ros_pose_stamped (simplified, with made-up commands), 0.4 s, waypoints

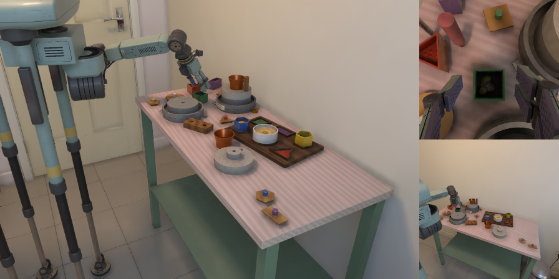R 640 332 83, 38 29 -88, 61 -79 0, 69. Base. Camera 475 -1202 650, 12 87 -48, 99 -14 0
pose: {position: {x: 0.6401, y: 0.3323, z: 0.0827}, orientation: {x: -0.917, y: -0.315, z: -0.233, w: 0.079}}
gripper: {position: 0.0689}
base: {forward: 0.0000, left: 0.0000, turn_left: 0.000}

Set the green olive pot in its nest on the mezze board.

pose: {position: {x: 0.6401, y: 0.3324, z: 0.0605}, orientation: {x: -0.917, y: -0.315, z: -0.233, w: 0.079}}
base: {forward: 0.0000, left: -0.0002, turn_left: 0.000}
